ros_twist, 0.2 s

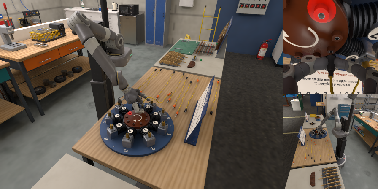R 369 -428 939, 55 7 -83, -9 100 3, 7, tips 0 -16 158, 30 94 176, 0 15 161, -30 94 177. Base. Camera 525 -1292 1644, -16 82 -56, 98 18 0

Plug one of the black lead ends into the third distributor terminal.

twist: {linear: {x: -0.002, y: 0.004, z: -0.024}, angular: {x: 0.05, y: -0.02, z: 0.00}}
gripper: {position: 0.000}
thumb: {thumb_x: 0.000, thumb_y: 0.000, thumb_z: 0.000}
index: {index_x: 0.000, index_y: 0.000, index_z: 0.000}
middle: {middle_x: 0.000, middle_y: 0.000, middle_z: 0.000}
ring: {ring_x: 0.000, ring_y: 0.000, ring_z: 0.000}
cmd_vel: {linear: {x: 0.000, y: 0.000}, angular: {z: 0.00}}
